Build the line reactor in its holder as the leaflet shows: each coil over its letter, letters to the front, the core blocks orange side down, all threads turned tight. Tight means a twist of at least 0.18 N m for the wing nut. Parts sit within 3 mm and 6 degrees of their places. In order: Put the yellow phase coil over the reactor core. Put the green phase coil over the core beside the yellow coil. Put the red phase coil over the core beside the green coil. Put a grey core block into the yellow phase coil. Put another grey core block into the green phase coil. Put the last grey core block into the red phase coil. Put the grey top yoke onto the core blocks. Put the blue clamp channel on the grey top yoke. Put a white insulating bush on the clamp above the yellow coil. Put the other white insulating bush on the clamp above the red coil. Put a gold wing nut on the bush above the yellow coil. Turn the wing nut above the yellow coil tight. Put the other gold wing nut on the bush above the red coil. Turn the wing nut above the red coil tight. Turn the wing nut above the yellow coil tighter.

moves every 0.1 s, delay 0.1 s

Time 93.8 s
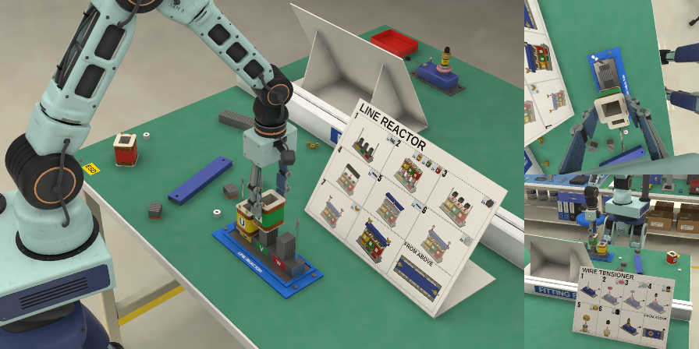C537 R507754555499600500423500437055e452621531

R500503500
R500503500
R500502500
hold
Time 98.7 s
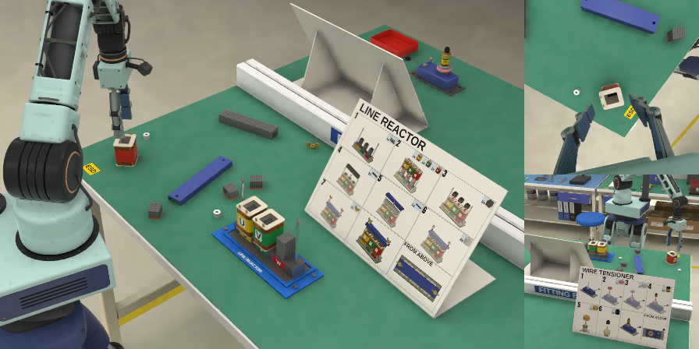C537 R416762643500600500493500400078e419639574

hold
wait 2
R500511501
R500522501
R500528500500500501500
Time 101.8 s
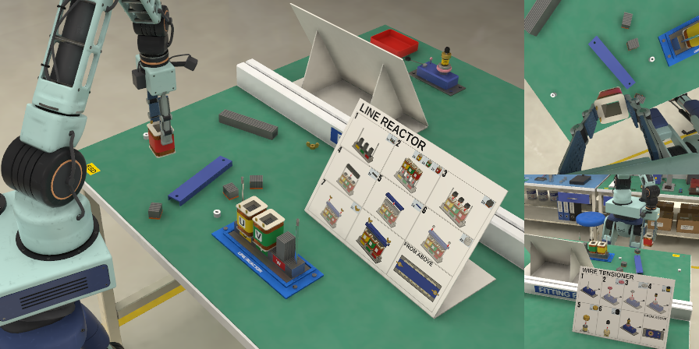C537 R449746611499600501557501418055e436620545

R543478459499468500500
R543478458499467500500
R543477457499466499500
R542477458500467499500
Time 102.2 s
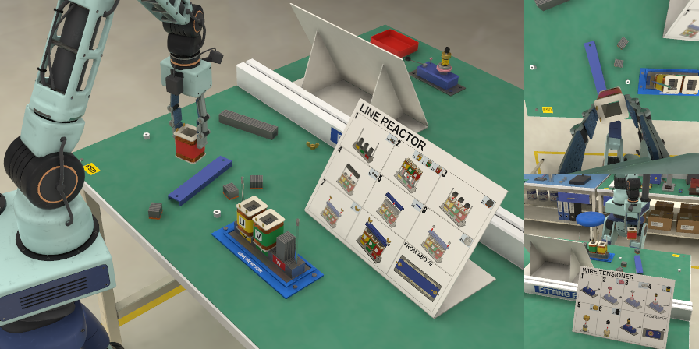C537 R465738595499600500587501450055e439615532

R542478459500467500500
R544477458499466500500
R544477458499467499500
R543477458499468499500
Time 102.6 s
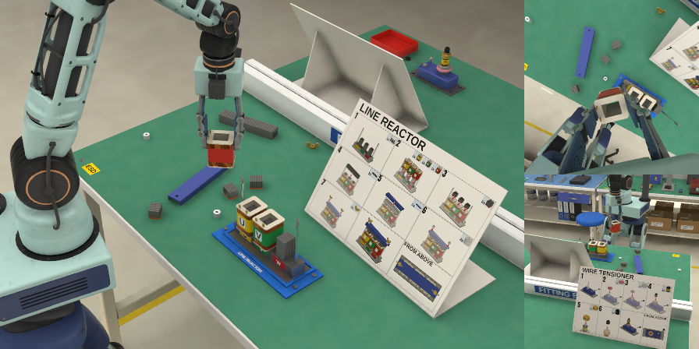C537 R484729576500600500600500498055e438612519

R542478458499470499500
R543478459500472500500
R542482459500474500500
R539500461499477499500
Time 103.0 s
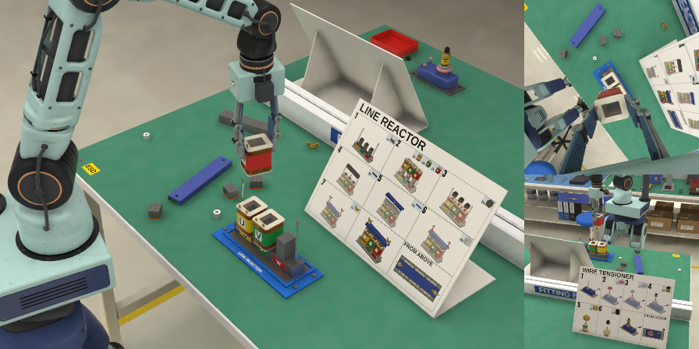C537 R505719555500600501589500546055e440611510

R534522466499480499500
R523542478500487499500
R511553489500494499500
R502551497
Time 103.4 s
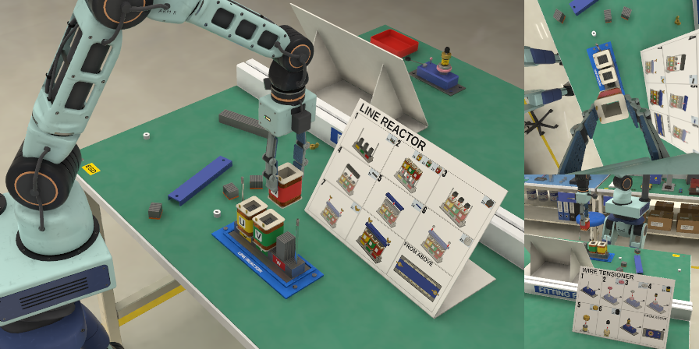C537 R516732544500600500578500562055e449615507

R499543501
R499530501
R498520501
R499509501
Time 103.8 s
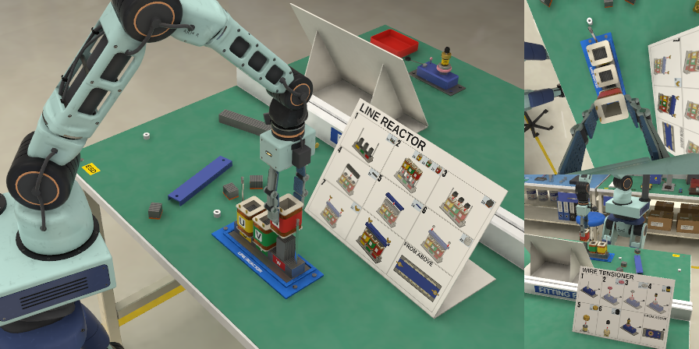C537 R516750544501600500577500563055e460622509

hold
hold
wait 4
R500500500
R501502499
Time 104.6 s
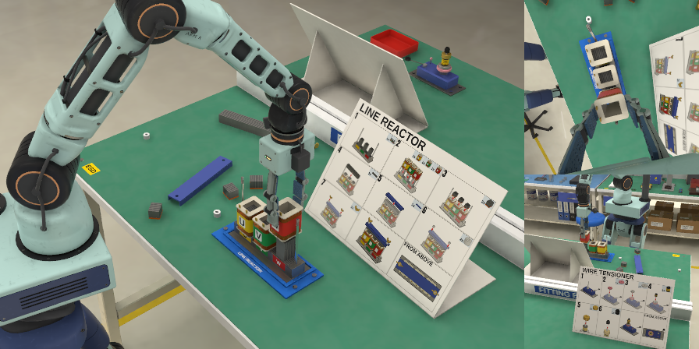C537 R516751544501600500578500563055e461622509

R501504498
R501504499
R501504499
R500503500
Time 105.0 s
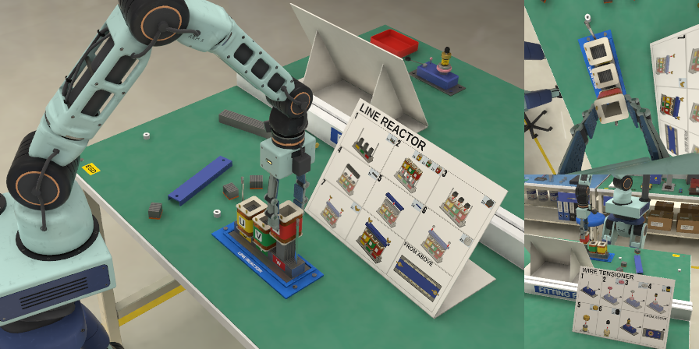C537 R516753544501600500578500563055e462623509

R500504500
R499504500
R500504500
R500504500
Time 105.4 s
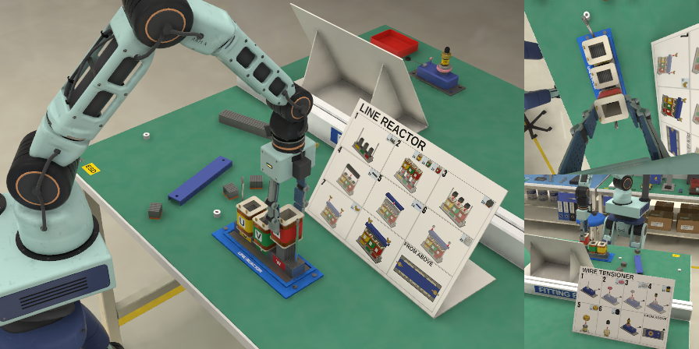C537 R517755544501600500578500563055e464624509

R500503500
hold
hold
hold
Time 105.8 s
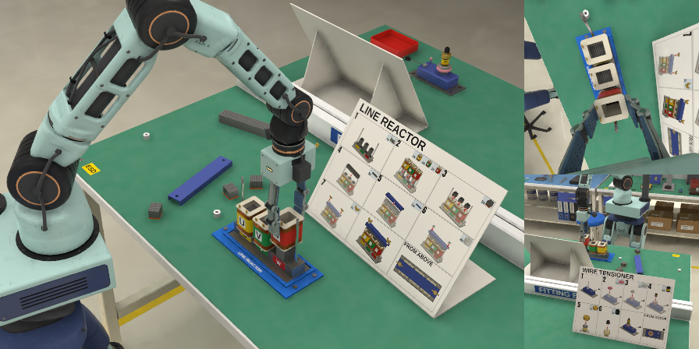C537 R517757544501600500578500563055e465625510

R500502500
R500507500
R500512500
R499514500
R499513500
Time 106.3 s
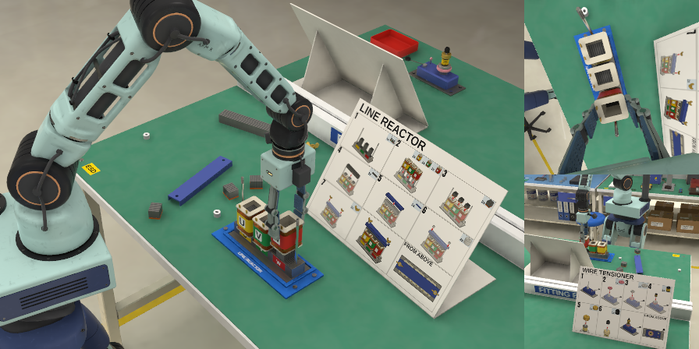C537 R517760544501600500578500563055e467626510

R499511500
R500509500
R500506500
R500503500
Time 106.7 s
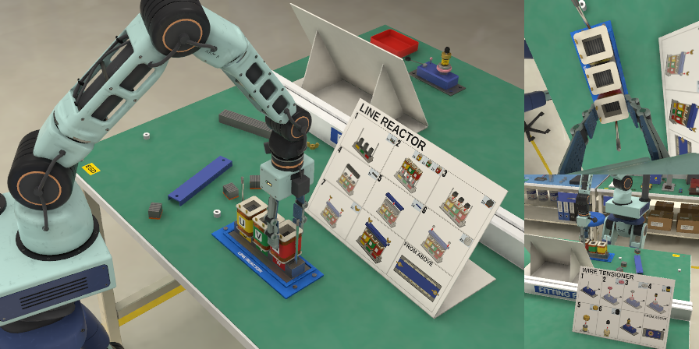C537 R516766544501600500578500563055e470629512

R500503500500500501512
hold
hold
hold
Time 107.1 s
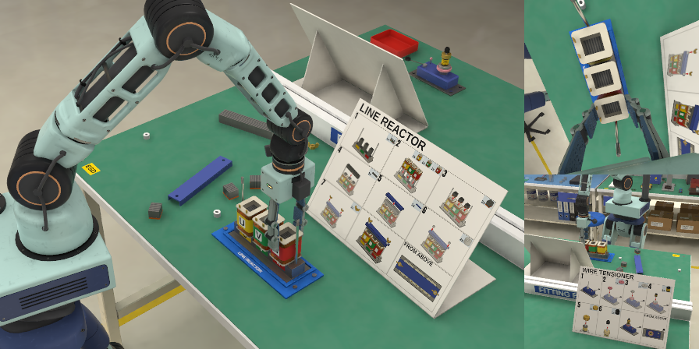C537 R517768544500600500578500563055e471630512

hold
hold
hold
hold
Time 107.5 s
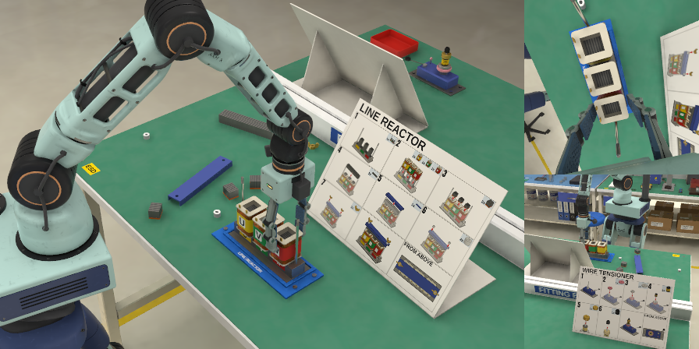C537 R517768544500600500578500563067e471630512

R500486500
R500471500500500500484
R499457504500502499500
R500451513500505500500
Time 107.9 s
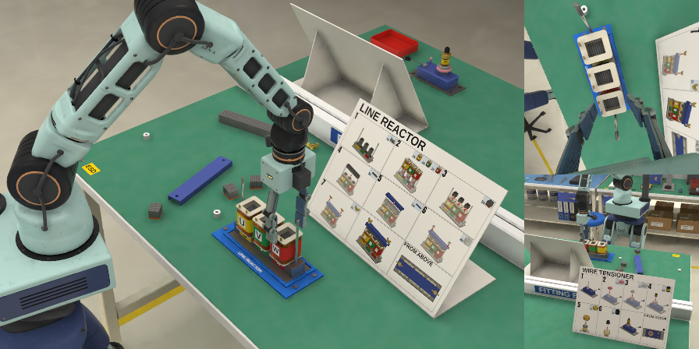C537 R516759544500600500578500563064e468627510

R500459530500516501500
R500474547500528501500
R498492557500536500500
R496503558500539500500
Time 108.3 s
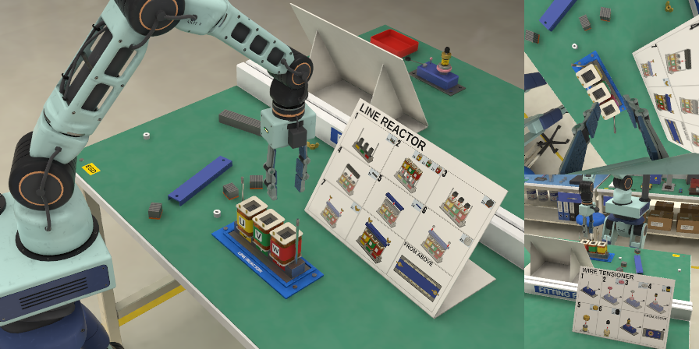C537 R516744559500600500593500536052e460622515

R490508555500540500500
R484508552500541500500
R476508547501541499500
R469508542501541499500
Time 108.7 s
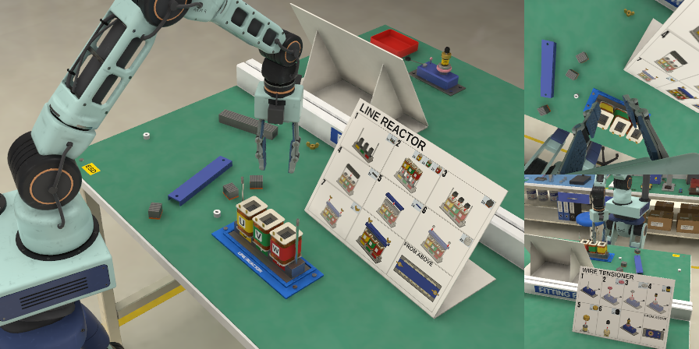C537 R511747583500600499597500475051e460626532

R461508539501540500500
R457511537501538500500
R457521533500534500500
R463532527500527500500
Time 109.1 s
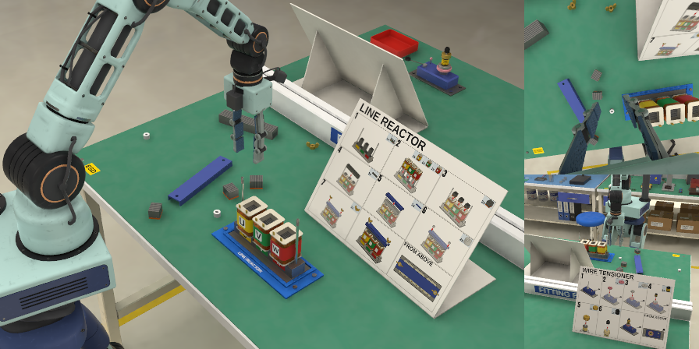C537 R491753602500600500562500422052e450628548

R476540518500516500500
R489541508
R498535502
R499526500
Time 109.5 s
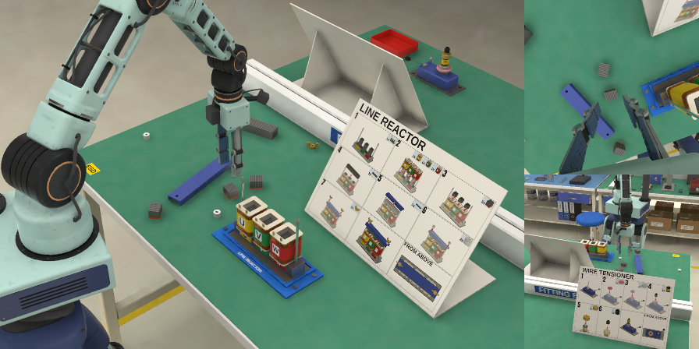C537 R485770607500600499550500413052e451636558

R500513500
R500504500
hold
hold
hold
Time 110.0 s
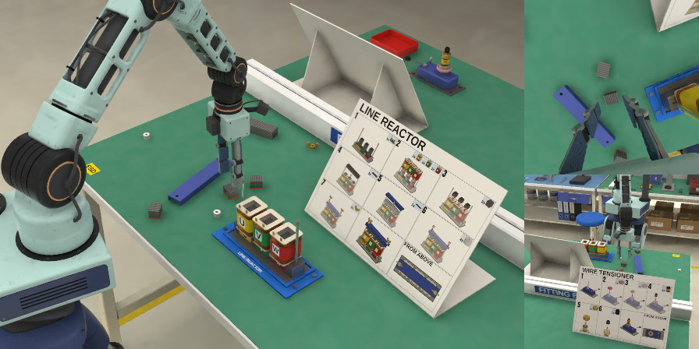C537 R485774607500600500550500414052e452638559

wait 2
R500509500
R500519501
R501520501
R500514500
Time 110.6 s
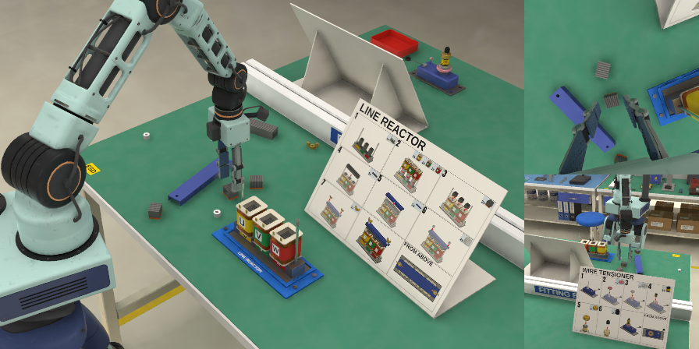C537 R485779608500600500550500414052e453641561

R500507499501500500500
hold
R500500500
R499500500500500500466
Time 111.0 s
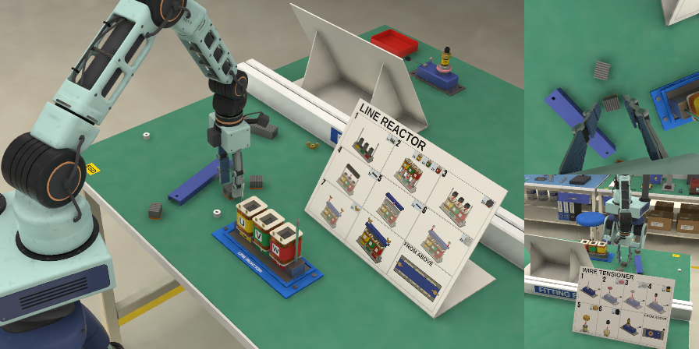C537 R485782607500600501550501414052e455643562

hold
hold
hold
hold
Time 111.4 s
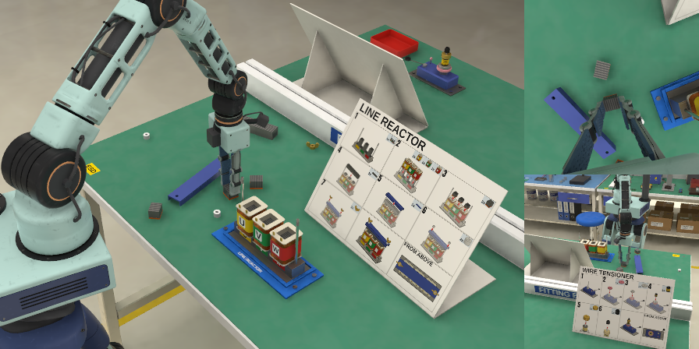C537 R485782607500600501550501414031e455643562

hold
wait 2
R500486500
R500471500
R500455500
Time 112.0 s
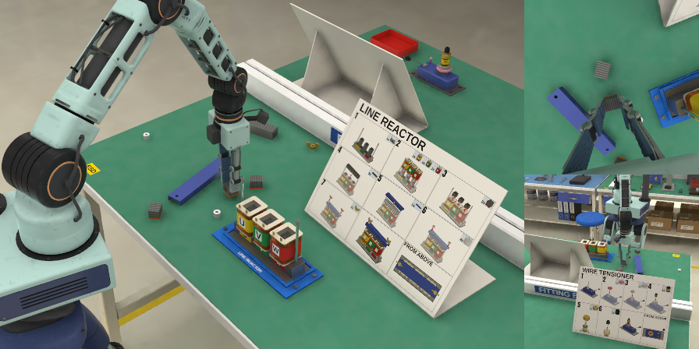C537 R485776607500600501550501414031e453639560

R501443499500502500500
R503437494500511500500
R504439487499521500500
R506448480499532501500
